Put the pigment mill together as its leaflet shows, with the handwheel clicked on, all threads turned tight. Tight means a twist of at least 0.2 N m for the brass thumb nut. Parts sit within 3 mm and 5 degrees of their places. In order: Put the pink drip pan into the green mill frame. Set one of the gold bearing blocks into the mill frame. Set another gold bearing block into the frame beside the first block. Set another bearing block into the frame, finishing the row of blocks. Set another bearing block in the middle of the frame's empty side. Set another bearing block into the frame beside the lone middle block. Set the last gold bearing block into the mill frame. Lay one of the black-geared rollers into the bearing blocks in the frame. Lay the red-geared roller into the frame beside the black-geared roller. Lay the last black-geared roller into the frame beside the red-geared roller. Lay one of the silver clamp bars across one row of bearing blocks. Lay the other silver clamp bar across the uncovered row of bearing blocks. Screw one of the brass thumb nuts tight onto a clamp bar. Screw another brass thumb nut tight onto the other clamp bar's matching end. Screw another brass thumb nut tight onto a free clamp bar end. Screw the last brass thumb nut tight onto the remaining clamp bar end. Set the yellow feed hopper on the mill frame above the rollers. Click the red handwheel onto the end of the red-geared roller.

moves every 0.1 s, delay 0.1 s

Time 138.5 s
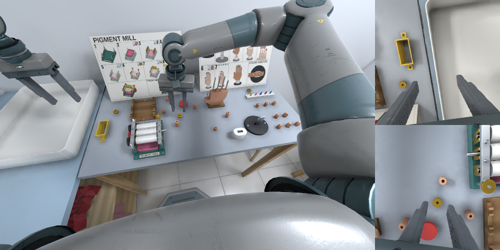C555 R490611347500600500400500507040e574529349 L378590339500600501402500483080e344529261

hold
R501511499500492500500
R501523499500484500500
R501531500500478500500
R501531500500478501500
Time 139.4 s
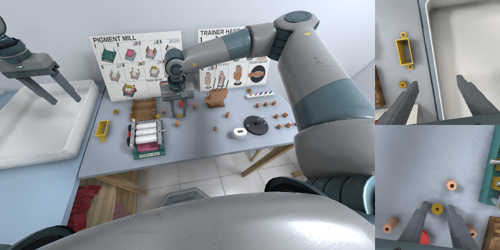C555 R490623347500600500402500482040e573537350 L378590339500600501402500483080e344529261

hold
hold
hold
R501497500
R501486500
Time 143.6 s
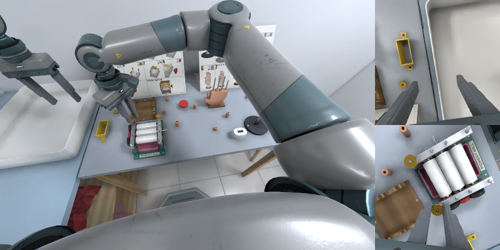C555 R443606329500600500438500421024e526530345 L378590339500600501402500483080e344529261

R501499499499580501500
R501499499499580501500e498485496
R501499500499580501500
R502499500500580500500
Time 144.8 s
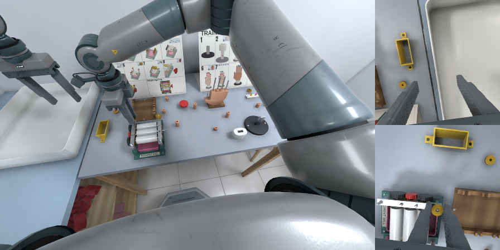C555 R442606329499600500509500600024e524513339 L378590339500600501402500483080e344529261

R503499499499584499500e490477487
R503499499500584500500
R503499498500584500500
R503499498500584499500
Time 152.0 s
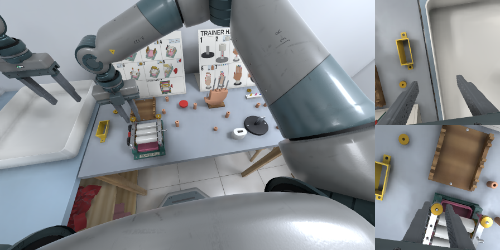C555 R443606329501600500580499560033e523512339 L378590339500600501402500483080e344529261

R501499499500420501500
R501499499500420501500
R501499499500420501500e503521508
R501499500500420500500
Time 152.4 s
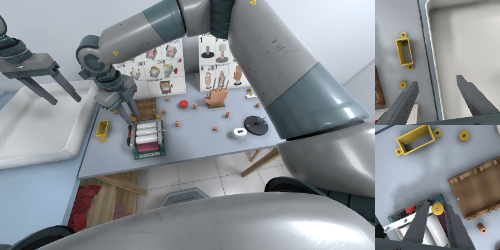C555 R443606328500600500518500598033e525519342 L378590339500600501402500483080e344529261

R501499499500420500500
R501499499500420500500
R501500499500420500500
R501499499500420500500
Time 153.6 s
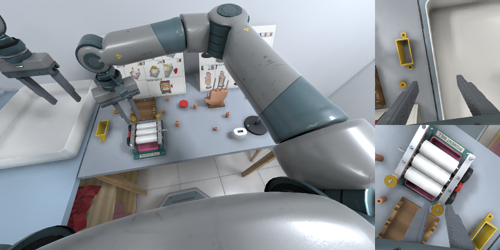C555 R443606329500600499439499420033e526533345 L378590339500600501402500483080e344529261

R502499499500427500500
R501499499501449500500
R501499499501471500500
hold
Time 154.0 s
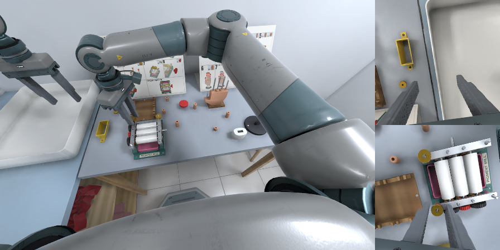C555 R443606329501600500488500401033e526535346 L378590339500600501402500483080e344529261

R501499499500496500500
hold
hold
hold
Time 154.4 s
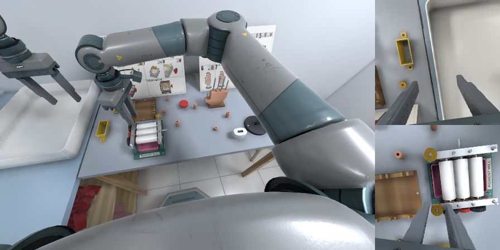C555 R443606329501600500491500400033e525535346 L378590339500600501402500483080e344529261

R501499499500524501467
R501499499501548501500
R501499499501568501500e501492499
R501499499500576501500
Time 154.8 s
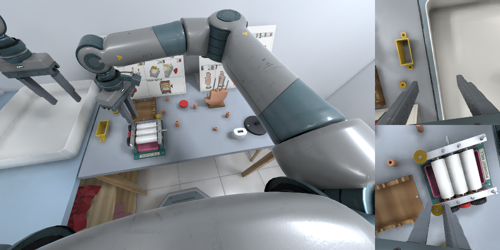C555 R443606329500600500456500410024e526534345 L378590339500600501402500483080e344529261

R501499499500578500500
R502499499500579500500e497488497
R502499500500580500500
R502499500500580500500
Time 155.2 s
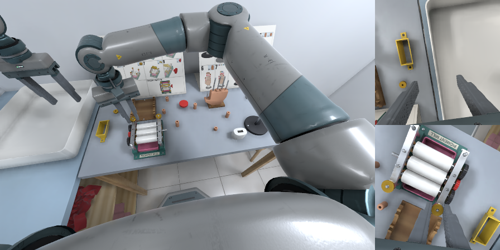C555 R443606329500600500404500473024e526530345 L378590339500600501402500483080e344529261

R502499500500580500500
R502499500500580500500
R502499500500580500500e498486496
R502500500500580500500
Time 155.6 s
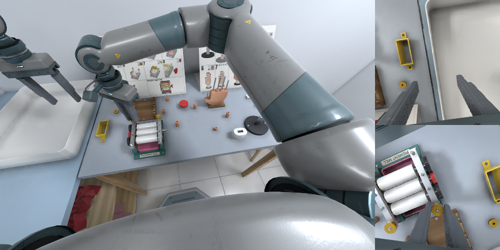C555 R443606329500600500417500555024e525526344 L378590339500600501402500483080e344529261

R502500499500580500500
R503500499500580500500
R503500499500580500500
R503500499500580499500e495482493
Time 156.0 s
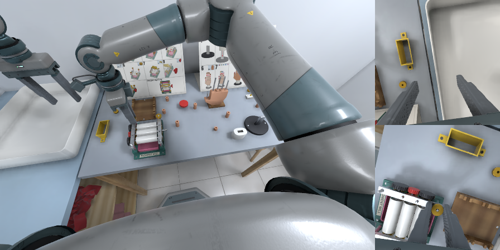C555 R442606329500600500487500599024e525522343 L378590339500600501402500483080e344529261

R503500499500580499500
R503500499500580499500
R503500499500580499500
R503500499500581499500
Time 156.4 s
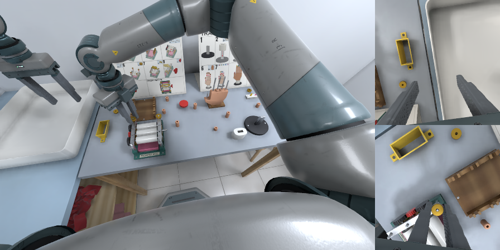C555 R442606329500600499566501575024e524515340 L378590339500600501402500483080e344529261

R502500499500583499500
R502500499500584499500e491475486
R502500499500584499500
R502500499500584499500
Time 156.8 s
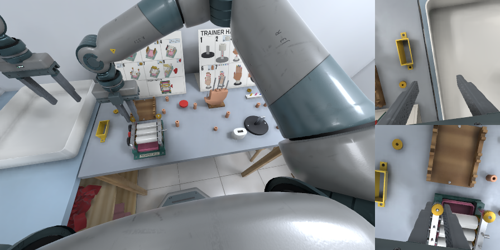C555 R442606329500600499599500485024e522508337 L378590339500600501402500483080e344529261

R502500499500572499500
R502500499500529499500
R502500499501481500510
R502499499501444500500
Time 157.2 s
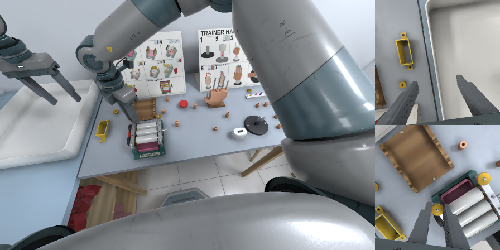C555 R443606329500600499587500451024e520503334 L378590339500600501402500483080e344529261

R502499499500425500500
R502499499500419500500
R501499500500417500500
R501499499501418500500
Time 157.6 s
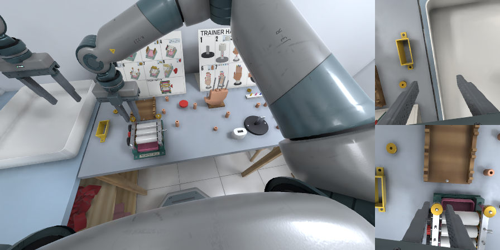C555 R443607329500600499595500530034e523511338 L378590339500600501402500483080e344529261

R501499499501418500500
R501499499500419500500e502521508
R501499500500420500500
R501499500500420500500
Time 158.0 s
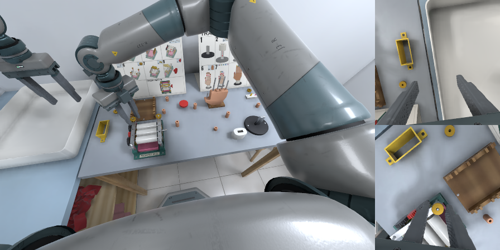C555 R443606329501600500538500592034e524518341 L378590339500600501402500483080e344529261

R501499499500420500500
R501499499500420500500
R501499499500420500500
R501500499500420500500
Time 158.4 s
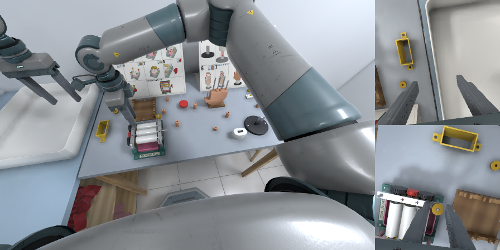C555 R443606329500600500456500590034e525524343 L378590339500600501402500483080e344529261

R501500499500420500500e501515504
R501499499500420500500
R501499500500421500500
R501499499500421500500
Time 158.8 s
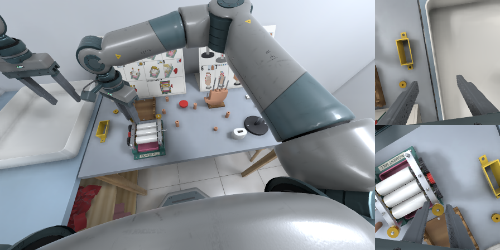C555 R443607329500600500403500525034e525528344 L378590339500600501402500483080e344529261

R501499499500420500500
R501499499500420500500
R501499499500420500500
R501499499500420500500
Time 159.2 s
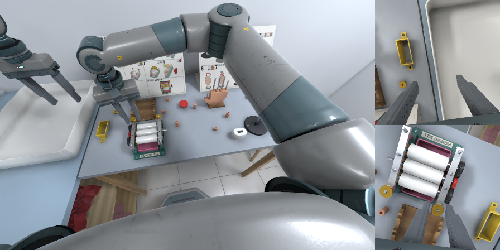C555 R443607329500600500417500444034e526533345 L378591339500600501402500483080e344529261

R501500499501420500500e500509501
R501499500501427500500
R502499500501449500500
R502499499500471500500
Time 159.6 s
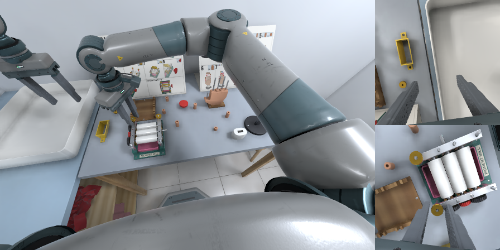C555 R443606329500600500485500401034e526535346 L378590339500600501402500483080e344529261

R501499499
R501499499
hold
hold
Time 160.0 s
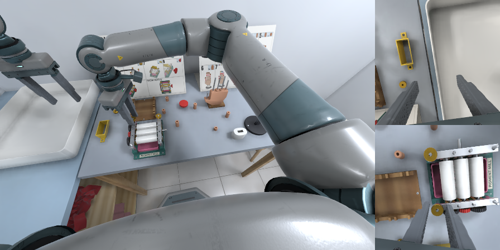C555 R443606329500600500491500400034e526535346 L378590339500600501402500483080e344529261

R501499499500524500467
R501499499500548500500
R501499499500568500500
R501499499500576500500
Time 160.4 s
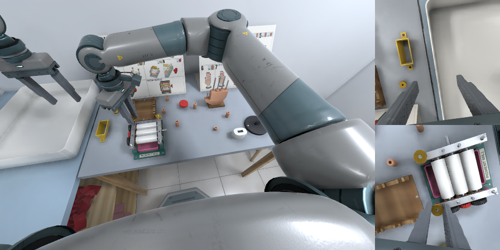C555 R443606329500600500456500410024e526534346 L378590339500600501402500483080e344529261

R501499499500579500500e499489498
R502499500500580500500
R502499500500580500500
R502499500500580500500
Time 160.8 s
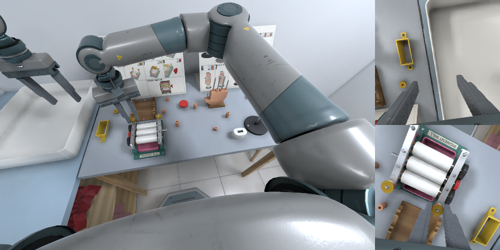C555 R443607329500600500404500474024e526531345 L378590339500600501402500483080e344529261

R502499500500580500500
R502499500500580500500e496487496
R502499500500580500500
R502499500500580500500
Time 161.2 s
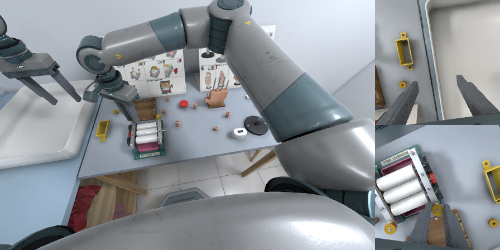C555 R442607329500600500417500555024e525527344 L378590339500600501402500483080e344529261

R503499500500580500500
R503499499500580500500
R503499499500580500500e496483494
R503499499500580499500
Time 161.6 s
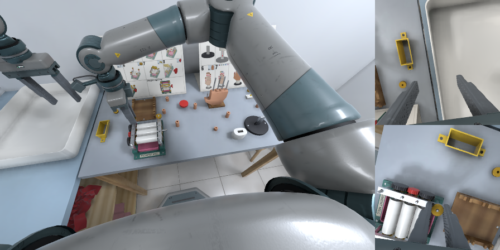C555 R442607329499600500487500599024e525522343 L378590339500600501402500483080e344529261

R503499499499580499500
R503500499499580499500
R503500499500580500500
R503500499500581500500e493479490
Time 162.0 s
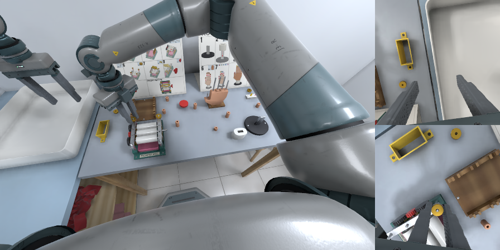C555 R442607329500600500567500575024e524516341 L378590339500600501402500483080e344529261

R503500498500582500500
R503500498500583500500
R503500498500584500500
R502500498499584500500
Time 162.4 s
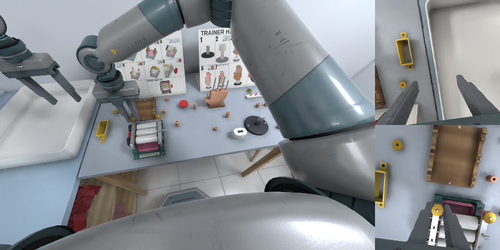C555 R443607329499600500600501496024e522509337 L378590339500600501402500483080e344529261

R502500498499573500500
R502500498499529500500
R502500498500481499510
R502499498500443499500e503519510
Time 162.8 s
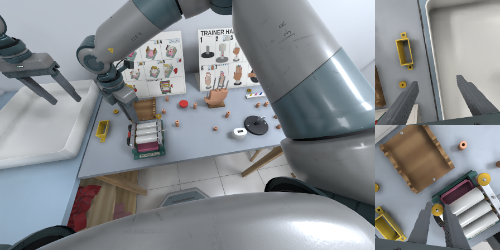C555 R443607329499600500587500451034e521505335 L378590339500600501402500483080e344529261

R502499499500425500500
R501498500500419500500
R501499500500418500500
R501499499500418500500
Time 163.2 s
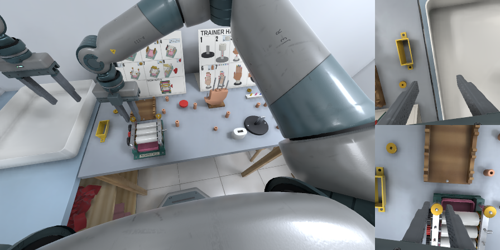C555 R443607329500600499595500530034e523512339 L378590339500600501402500483080e344529261

R501499499500419500500
R501499499500419501500
R501500499500420501500e503521508
R501500499500420500500
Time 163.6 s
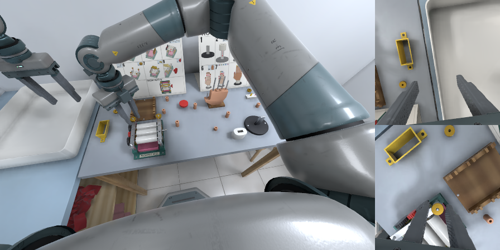C555 R443607329500600499539501592034e525519342 L378590339500600501402500483080e344529261

R501499499501420500500
R501499499500420500500
R501499500500420500500
R501499500500420500500
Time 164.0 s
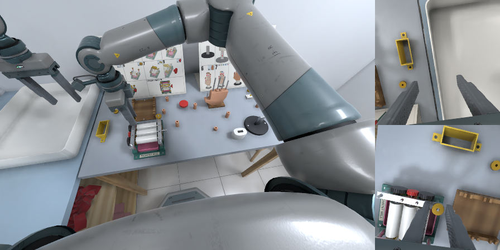C555 R443607329500600500456500590034e525525343 L378590339500600501402500483080e344529261

R501500500500420500500e499515503
R501499499500420500500
R501499499500420500500
R501499499500420500500
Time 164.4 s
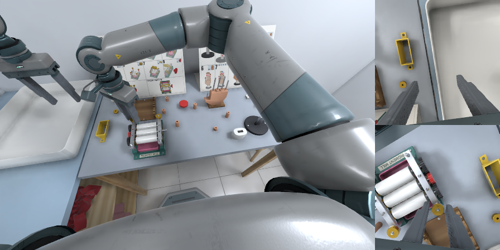C555 R443607329500600500401500515034e525529344 L378590339500600501402500483080e344529261

R501499499500420500500
R502500499500420500500
R501499499500420500500
R501499499500420500500e499508501
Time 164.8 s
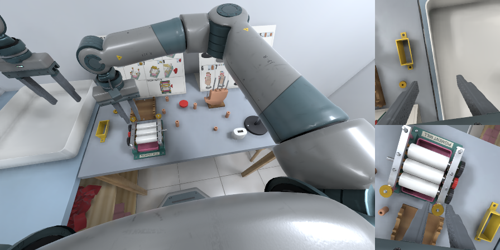C555 R443607329500600500418500443034e526533345 L378590339500600501402500483080e344529261

R501499499500421500500
R501499500501428500500
R501499499501449500500
R501499499500471500500
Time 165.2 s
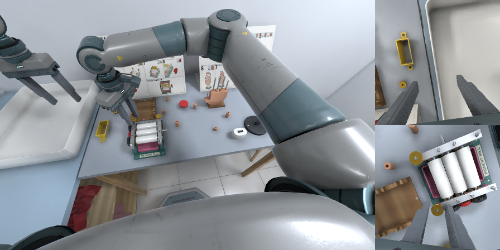C555 R443607329500600500481500402034e526535346 L378590339500600501402500483080e344529261

R501499499500488500500
hold
hold
hold
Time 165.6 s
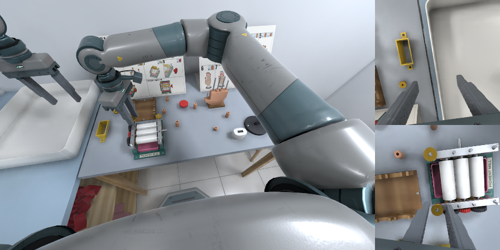C555 R443607329500600500491500400034e526535346 L378590339500600501402500483080e344529261

R502499499500524501467
R502499499500548501500
R502499499500568501500
R502499499500576500500
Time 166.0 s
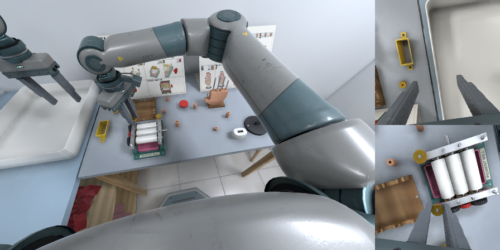C555 R443607329500600500455500410024e526534346 L378590339500600501402500483080e344529261

R502499499499578500500
R502499499499579500500e499490498
R502499499500580500500
R502499500500580500500
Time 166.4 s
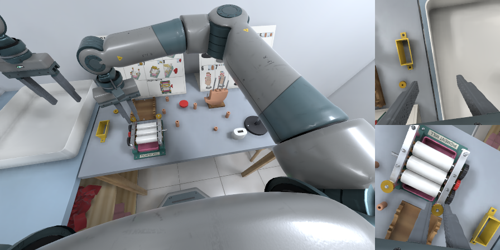C555 R443607329500600500404500473024e526531345 L378590339500600501402500483080e344529261

R502499500500580500500
R502499500500580500500
R502499500500580500500e497486496
R502499500500580500500
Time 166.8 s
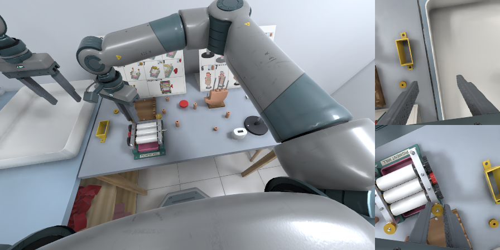C555 R443607329500600500417500555024e525528344 L378590339500600501402500483080e344529261

R503499499500580500500
R503499499500580500500
R503499499500580500500
R503499499500580499500
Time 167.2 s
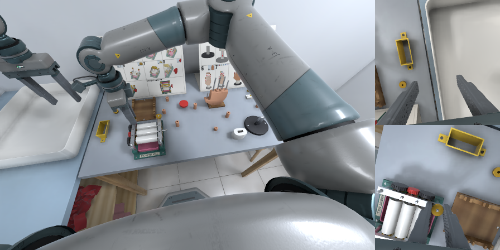C555 R443607329500600500487500599024e525523343 L378590339500600501402500483080e344529261

R503499499500580499500e495483493
R503499499500580499500
R503499499500581500500
R503499499500582500500
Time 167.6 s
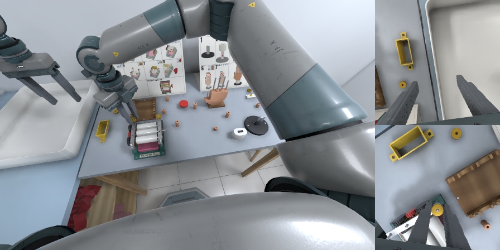C555 R442607329500600500566500575024e524517341 L378590339500600501402500483080e344529261

R503499498500583500500e493479490
R503499498499583500500
R503499498499583500500
R502499498499584500500e490475485
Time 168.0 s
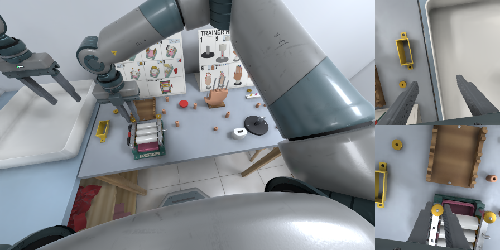C555 R443607329499600500600501496024e523510338 L378590339500600501402500483080e344529261

R502499498500573499500
R502499498500531499500
R502499498500484499510
R502499498500447499500
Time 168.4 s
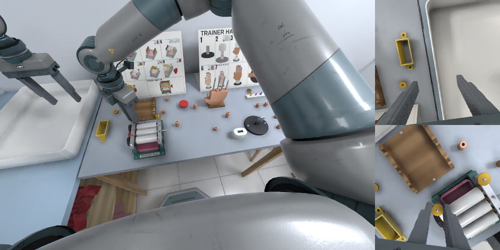C555 R443607329500600500587500450034e521505335 L378590339500600501402500483080e344529261

R502499499500429500500
R501499500500423500500
R501499500500421500500
R501500499500421500500
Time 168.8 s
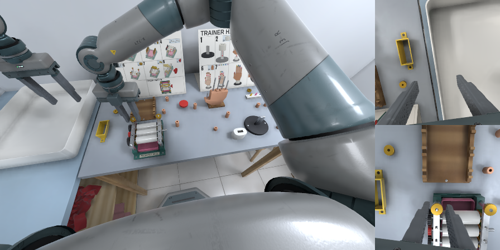C555 R443607329500600499597500525034e523513339 L378590339500600501402500483080e344529261

R501500499500421500500
R501499499500421500500e503521508
R501499500500421501500
R502499500500421500500
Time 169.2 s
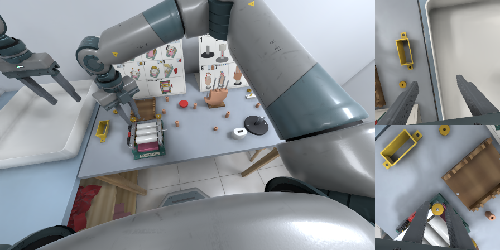C555 R443607329501600500545500589034e524519342 L378590339500600501402500483080e344529261

R501499500500420500500
R501499499500420500500
R501499499500420500500e501516504
R501499499500421500500
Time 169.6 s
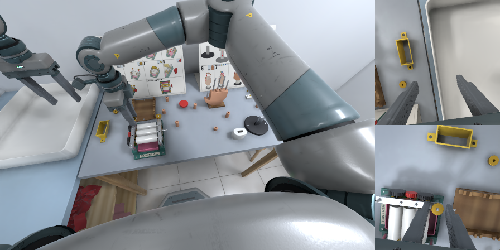C555 R443607329501600500463500593034e525525343 L378590339500600501402500483080e344529261

R501500499500421500500
R501499499500421500500
R501500499500420500500
R501499499500420500500
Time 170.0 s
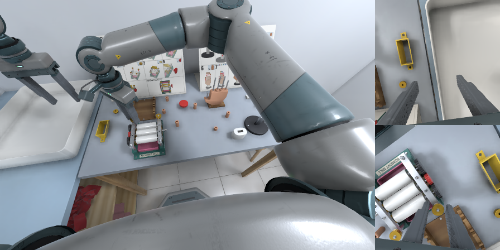C555 R443607329500600500403500523034e525529345 L378590339500600501402500483080e344529261

R501499499500420500500e499511502
R501499499500421500500
R501499499500426500500
R501499499500447500500
